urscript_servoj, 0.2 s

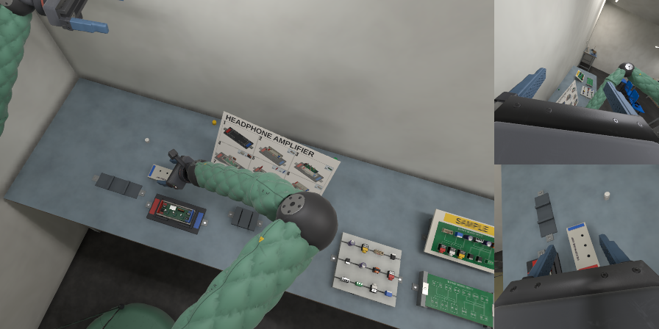R joints 102 32 -143 103 14 11 -114, 747 -64 94, 11 71 -69, 99 -16 0, 82. L joints 62 20 -24 90 -79 65 -25, 894 25 660, 15 -99 -7, -98 -16 14, 110. Torso joints 794. Camera 374 -403 1230, 39 5 -92, 26 -96 5
servoj([1.7785, 0.5503, -2.4898, 1.7914, 0.2384, 0.1920, -1.9834]) # right
rq_move(65) # right
servoj([1.0819, 0.3441, -0.4245, 1.5710, -1.3783, 1.1425, -0.4305]) # left
rq_move(0) # left
set_torso([0.794])

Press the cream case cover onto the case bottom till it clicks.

servoj([1.7309, 0.5113, -2.4881, 1.7097, 0.1936, 0.2834, -2.0062]) # right
servoj([1.0817, 0.3445, -0.4244, 1.5723, -1.3784, 1.1423, -0.4298]) # left
